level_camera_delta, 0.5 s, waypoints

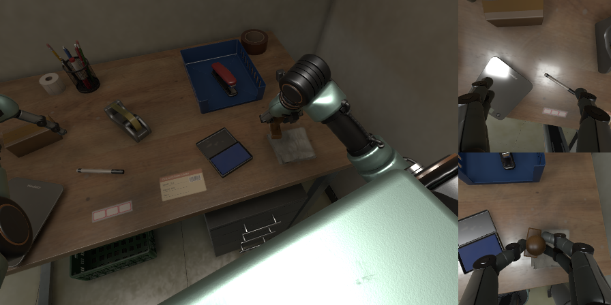R 138 519 454, -1 91 41, 96 -11 26, 21, tips 0 -19 144, 12 19 146, -12 18 146. L -494 486 349, 0 100 0, 88 0 47, 126, tips 0 75 145, 12 -74 147, -12 -74 147. Camera 647, 0 84 55, 100 0 0

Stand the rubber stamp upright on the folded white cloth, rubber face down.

R552535477500506500486t500513495i500491497m500489496 L500500500500500500500
